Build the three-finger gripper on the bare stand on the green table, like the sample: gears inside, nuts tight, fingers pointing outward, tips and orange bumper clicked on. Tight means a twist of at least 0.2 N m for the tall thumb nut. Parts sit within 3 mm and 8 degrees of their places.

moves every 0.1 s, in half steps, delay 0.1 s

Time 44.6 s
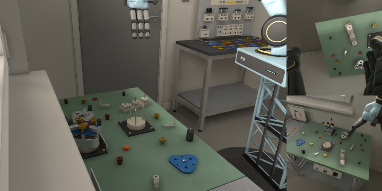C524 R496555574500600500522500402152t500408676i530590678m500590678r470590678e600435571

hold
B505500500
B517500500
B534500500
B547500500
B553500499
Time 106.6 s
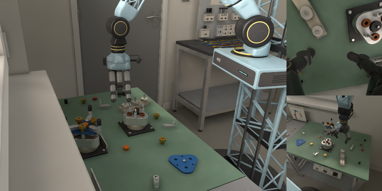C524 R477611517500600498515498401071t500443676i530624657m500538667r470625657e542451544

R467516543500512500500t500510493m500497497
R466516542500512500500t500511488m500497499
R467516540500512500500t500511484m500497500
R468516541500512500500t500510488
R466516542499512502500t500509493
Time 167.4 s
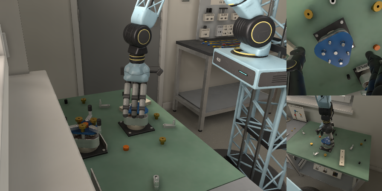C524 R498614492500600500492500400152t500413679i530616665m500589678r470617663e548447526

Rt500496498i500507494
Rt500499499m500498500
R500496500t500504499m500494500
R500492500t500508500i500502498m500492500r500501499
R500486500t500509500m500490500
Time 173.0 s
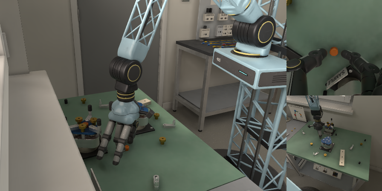C524 R490635450500600500458500409032t500471676i530624657m500527678r470625657e537469493

R500512500
R498510499
R500500500
Rt500501500
hold
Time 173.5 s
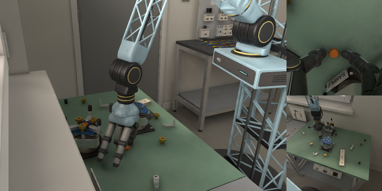C524 R490637450500600501458501409032t500471676i530624657m500526678r470625657e536470492

hold
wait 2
R497500501t500503500m500498500
Rt500505500m500495500
hold
Rt500505500m500495500
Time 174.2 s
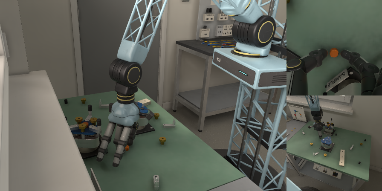C524 R489637450500600500458500409029t500473676i530624657m500525678r470625657e536470492

Rt500505500m500495500
Rt500505500m500495500
Rt500505500m500495500
Rt500502499m500497499r500499500
Rt500505498i500496503m500492497r500497503
Rt500508497i500493506m500487495r500493506
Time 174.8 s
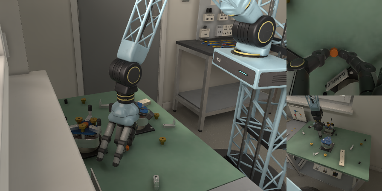C524 R489636450500600500458500409018t500478676i530624657m500519678r470624658e536470492

Rt500508497i500493506r500493506
Rt500509497i500492506m500487495r500491507
R500498500i500492506r500492506
R499486502i500492506
R501468503i500492505r500498501
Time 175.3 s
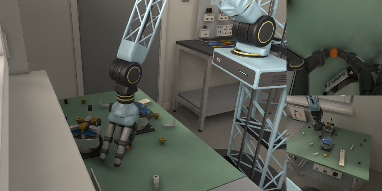C524 R489636450500600500458500409016t500478676i530613666m500518678r470609669e536470492

R502444508i500492505
R504426512500502500500
R502408516i500493504r500503498
R504402519500502500500
R505402522501502498500
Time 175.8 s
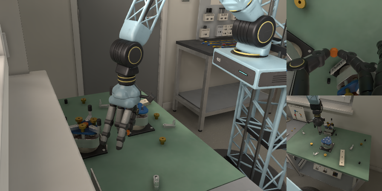C524 R490618453500600500457500410016t500478676i530602673m500518678r470604673e543460498

R505410525501504498500i500497501
R506432535501504498500
R509456549501506498500i500497501
R513480568501508498500i500496501
R517494585501510498500
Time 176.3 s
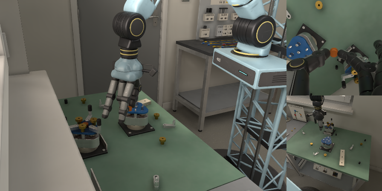C524 R492601462500600500453500412016t500478676i530597675m500518678r470605672e554447509

R519504596503512499500
R519506599504512498500
R519510589502510497500
R514512574501508498500
R509518549
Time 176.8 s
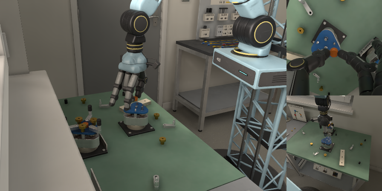C524 R497602486501600501445502416016t500478676i530594676m500518678r470605672e558441519

R507520526503504499500
R502514511
hold
R500500500
hold
hold
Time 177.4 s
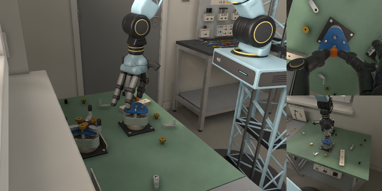C524 R498605491501600502443503418016t500478676i530594676m500518678r470605672e556442520

R500504500
R501510498
R501512498
R500512500
R499512502
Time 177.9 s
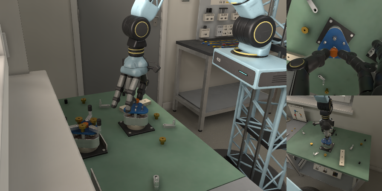C524 R498607491502600502443503418016t500478676i530594676m500518678r470605672e555443520

R500512500
R500512500
R502510501
R502512501
R500512500499498502500
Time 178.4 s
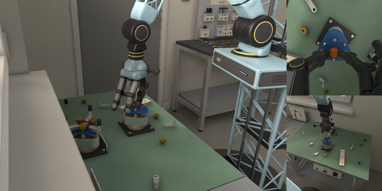C524 R498610491501600502443503418016t500478676i530594676m500518678r470605672e553444519

R500512500
R500510500500500500500
R500506500
R500502500
hold
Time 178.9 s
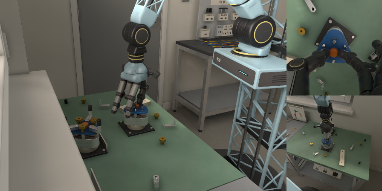C524 R498613491501600502443503418016t500478676i530594676m500518678r470605672e552446518

hold
Rt500507498m500491497r500502499
Rt500502499m500497499r500501499
Rt500499500m500501500r500500499
Rr500499500
Rt500499500
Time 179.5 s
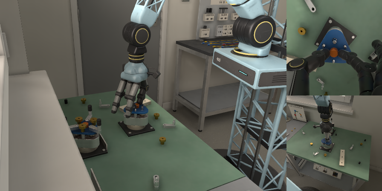C524 R498613491501600502443502418018t500478676i530594676m500519678r470605672e552446518

Rt500499500m500501500r500501500
Rt500498500i500502499m500502500r500502500
hold
Ri500507497r500503498
Ri500514492m500501500r500508494
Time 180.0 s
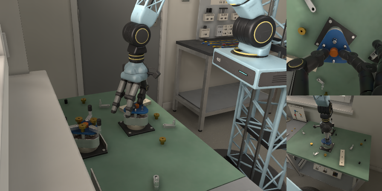C524 R498613491501600502443502418022t500476676i530595675m500521678r470607671e552446518

Ri500522487m500501500r500511492
R500498500i500519488r500509493
R500494500i500511493r500514489
R500486500i500508494
R500482500i500506495
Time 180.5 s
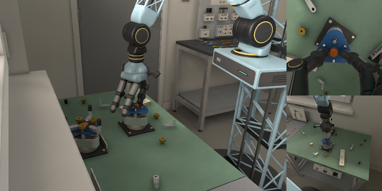C524 R498612491501600502443502418024t500475676i530618662m500522678r470614666e552445518

R500486500r500505495
hold
Rr500502498
Rr500505496
Rt500502500m500498500r500504496
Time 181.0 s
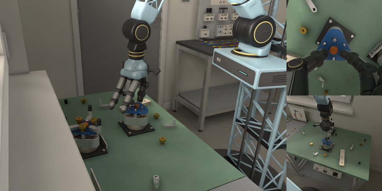C524 R498610491501600502443502418024t500475676i530624657m500522678r470620661e554444519

R501500503497500501500t500505500m500495500r500503497
R499500504496500502500t500505500m500495500
R499498504496500502500t500505500m500495500
Rt500505500m500495500
Rt500505500m500495500
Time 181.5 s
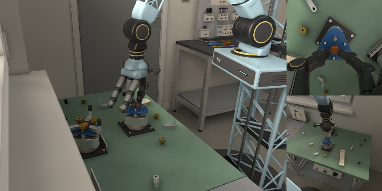C524 R498610491500600500444500417014t500480676i530624657m500517678r470624657e554444521

R500498500t500505500m500495500
R500502500t500505500m500495500
R500506500t500505500m500495500
R500510500t500505500m500495500
R500510500t500501500m500499500
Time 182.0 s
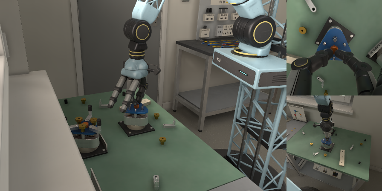C524 R498610491500600500444500417000t500486676i530624657m500510678r470624657e553444521

R501512503t500503499i500498502m500494498r500498502
R501514503t500506497i500493506m500490496r500493506
R502514504t500503499i500493506m500495499
Rt500504498i500492506m500494498r500492506
Rt500507497i500492506m500490497r500492506
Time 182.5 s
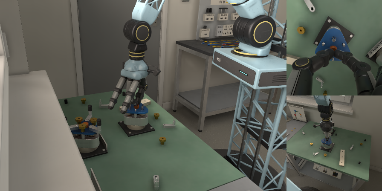C524 R497611491499600500444499417000t500488676i530619662m500508677r470619661e553444521

Rt500508497i500492506m500489496r500492506
R502506504i500492505r500492505
R502498504i500492505r500492505
R503490502i500492505r500492505
R502482501i500492505r500492505
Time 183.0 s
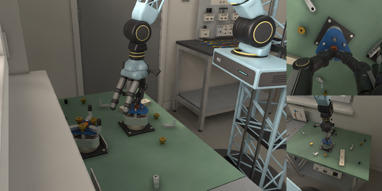C524 R497610491500600500444500417000t500489676i530607670m500508677r470608670e553444521

Ri500493504r500492504
Ri500496502r500495502
R500500500r500497501
Ri500498501r500496501
R501496498t500507497r500497501
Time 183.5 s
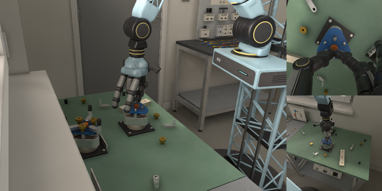C524 R498608491500600500444500417000t500489676i530599675m500507677r470598675e555443521

R509492489t500501498i500506497m500497498r500506497
R520486477t500489500i500515491m500511500r500517491
R537494457t500481500i500523484m500520501r500523487
R551508440t500482501i500520486m500520502
R557532430i500513489m500513501r500514489
